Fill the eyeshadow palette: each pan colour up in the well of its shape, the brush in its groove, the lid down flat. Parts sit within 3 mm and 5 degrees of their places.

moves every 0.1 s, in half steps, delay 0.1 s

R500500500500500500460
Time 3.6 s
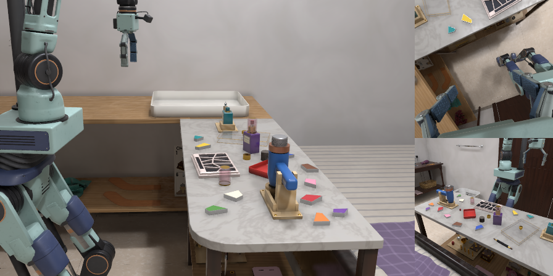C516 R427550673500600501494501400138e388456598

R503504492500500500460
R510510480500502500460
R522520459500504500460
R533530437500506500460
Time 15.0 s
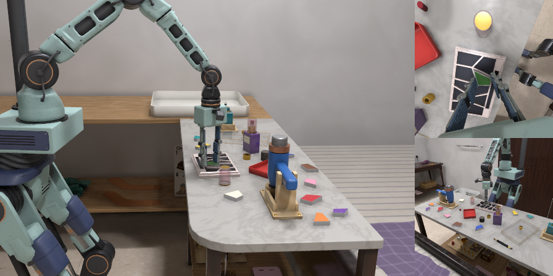C516 R502621613500600500419500442039e441488609

hold
hold
hold
hold
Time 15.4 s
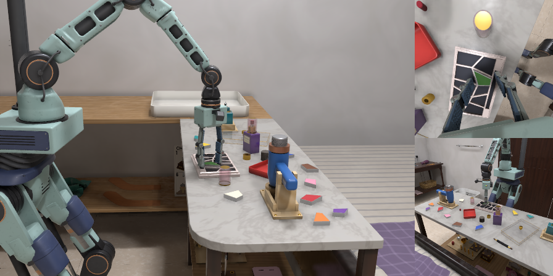C516 R502621613500600500419500442067e441488609

hold
R501496498
R501492498
R503484492
R505474481500498500500
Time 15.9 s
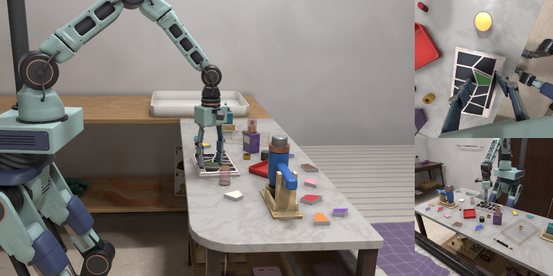C516 R503620612500600500419500441067e440487608

R511462460500496500500
R519450439500492500500
R524448420499490502500
R528454405500490503500
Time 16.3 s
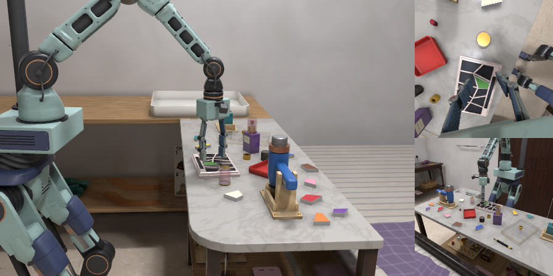C516 R506611602501600500422501438067e439483601

R530468396502490501500
R533484389500488500500
R532508396498488499500
R532532400497488500500
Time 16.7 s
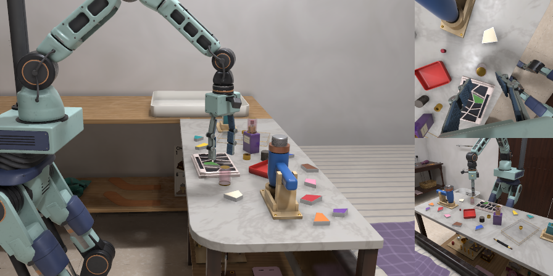C516 R513605579500600501427500431067e443485588

R527548412500490500500
R521556430500492500500
R515550448498494499500
R510536467
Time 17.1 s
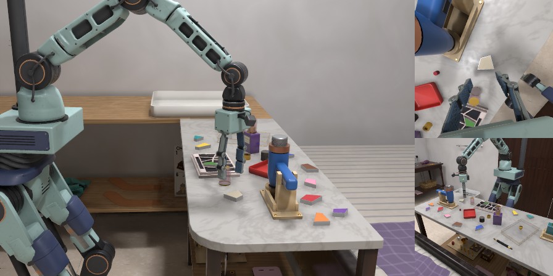C516 R518616561499600501432500426067e451495579

R506518482
R502506494
hold
hold
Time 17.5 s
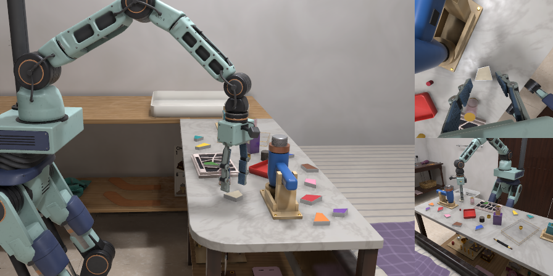C516 R520619557500600500433500426067e452497577

hold
R503506502
R505514504
R505518504
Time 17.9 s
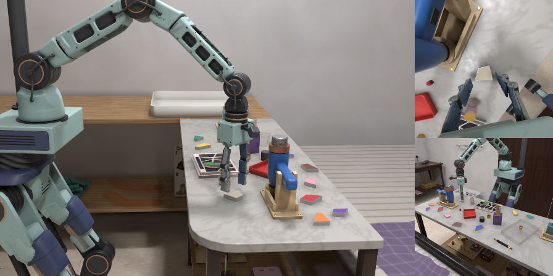C516 R520620558500600500433500426067e453498578

R503518502
R500516500
R500512500
hold
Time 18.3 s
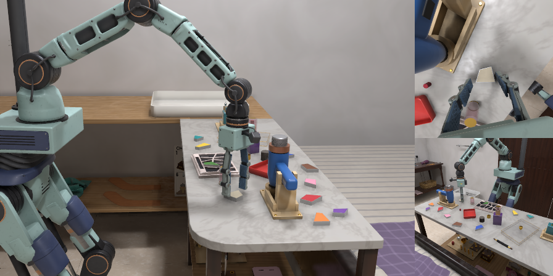C516 R520624558500600500433500426067e454500577

hold
hold
R498500499500500500475
hold
R500500500
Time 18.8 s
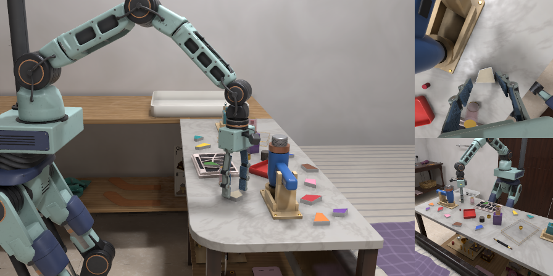C516 R520624558500600500433500426064e454500577

hold
hold
hold
hold
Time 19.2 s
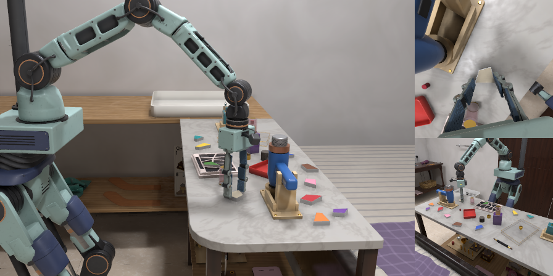C516 R520624558500600500433500426051e454500577

hold
R500498500
R499492502
R498482506500502500500
R495468514500506500500
R492448527500510500500
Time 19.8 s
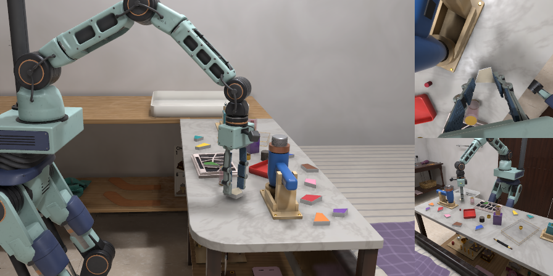C516 R520621559500600500432500427051e453498578

R488432541500516500500
R482426559500526500500
R477428578502532501500
R472446592500538503500
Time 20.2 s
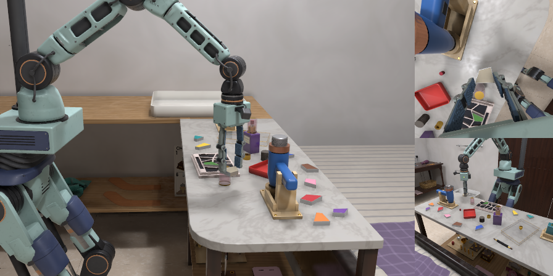C516 R516605572501600501419501441051e444486587

R468472600500542503500
R470504604500542500500
R473530598500540500500
R476548583502534501500
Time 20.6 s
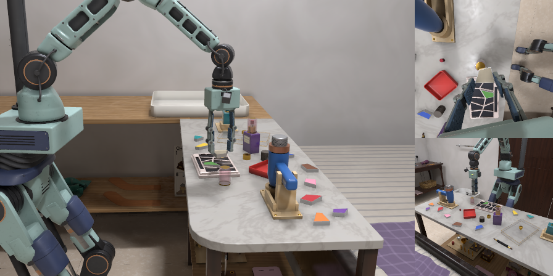C516 R510603592500600500406500465051e439482598

R480554568502528501500
R487544543500518500500
R492530524500512500500
R497518510
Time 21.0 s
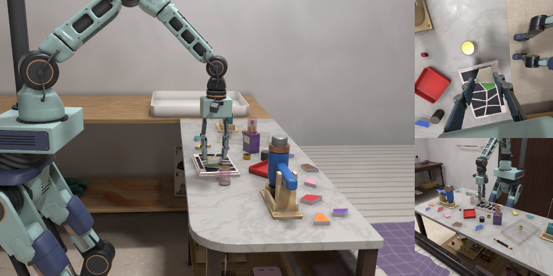C516 R506614605499600500401499485051e440486608

R499512504
R500510500
R501508498
R500506500
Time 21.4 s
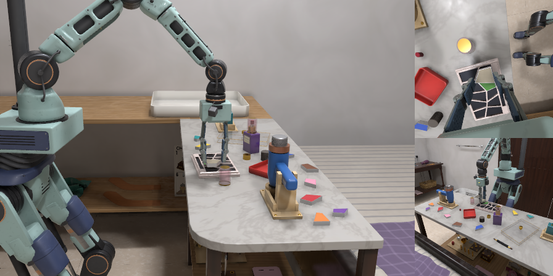C516 R506616606499600501401499485051e441488608

hold
hold
hold
R498506499
R498514499
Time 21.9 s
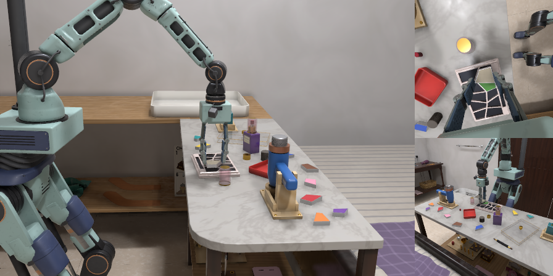C516 R505617606499600501401499485051e441488608

R498518499
R500516500
R500512500
R500508500
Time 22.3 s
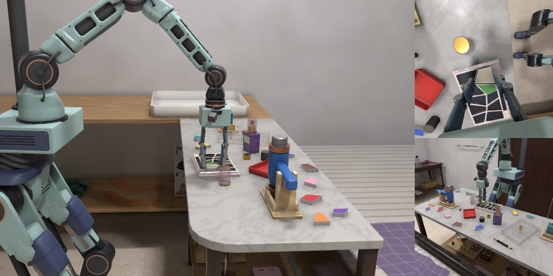C516 R505620605499600501401499485051e442490609

R499506502
R499502502
hold
hold
R500502500500500500510
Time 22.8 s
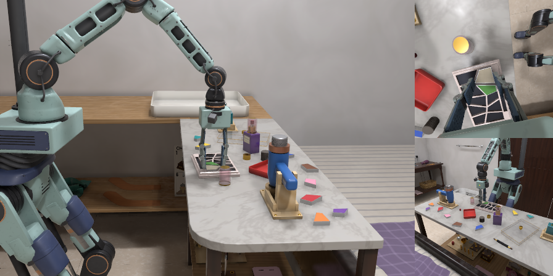C516 R505621606499600501401499485051e443490609

hold
hold
hold
R500494500
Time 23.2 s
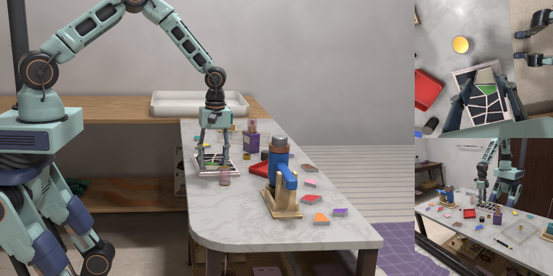C516 R505621606499600501401499485062e443490609

R500484500
R500476500
R500472500
R500478500
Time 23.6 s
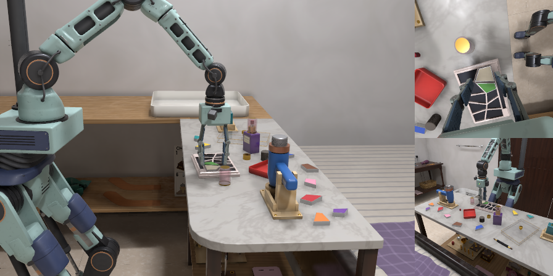C516 R505617606499600501401499485062e441488609

R500490500
hold
hold
B503499501
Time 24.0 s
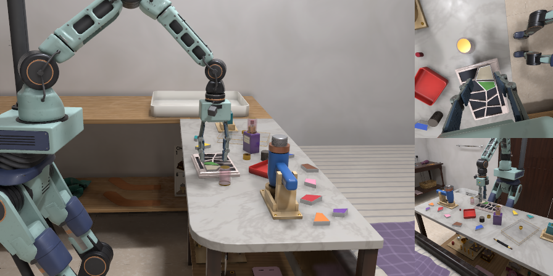C516 R505615606499600501401499485062e440487608

B512494505
R501500498 B524488510
B537482515
B546479519
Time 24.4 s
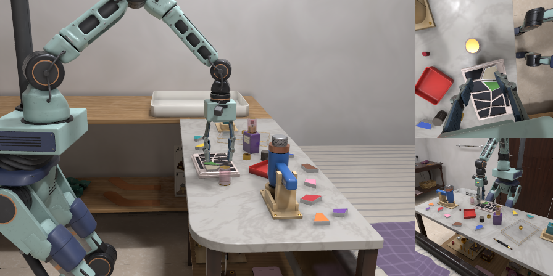C516 R514615604500600500402500482062e449487605

B551476521
B554475523
B553475522
B549477520
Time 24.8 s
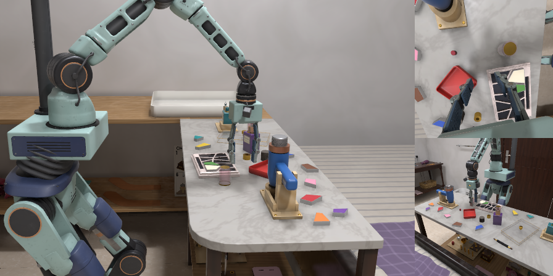C516 R535615602499600500403499476062e470487598

B541481517
B532485514
B520491509
B508496503
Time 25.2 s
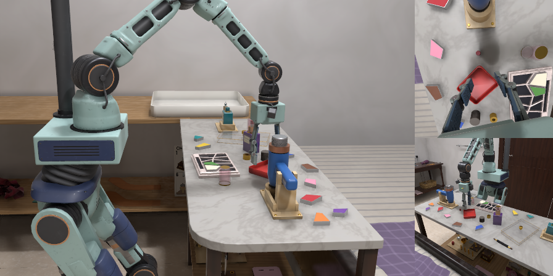C516 R549615601499600501404499471062e484487595

hold
hold
hold
hold
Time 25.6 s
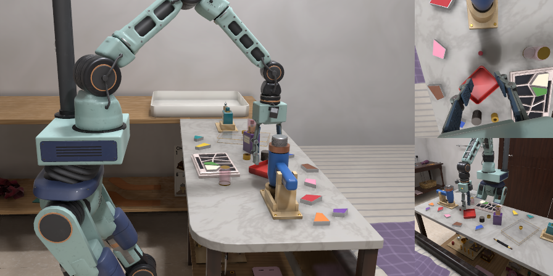C516 R548615601499600500404499471062e484487595

hold
R512498494500494500500
R528494484500488500500
R550494471500478500500
R571496461500468500500
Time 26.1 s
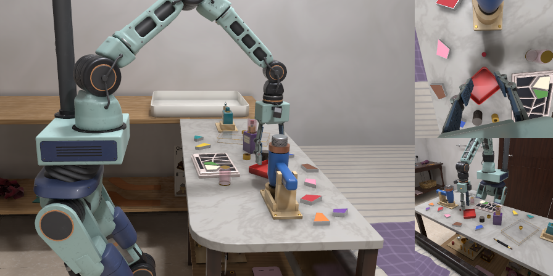C516 R553614599499600500406499465062e487489592

R592504450500460500500
R600514446500456500500
R593520448500458500500
R580522456500464497500
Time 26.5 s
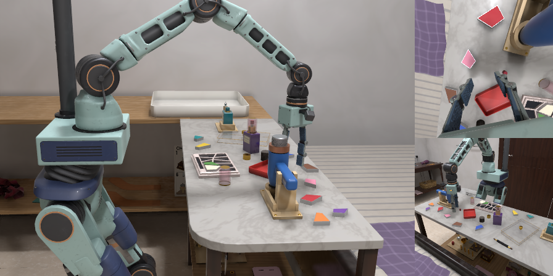C516 R573616588499600500421499438062e500503583

R556518470500474497500
R535510481501484498500
R516506492501492498500
R504502498
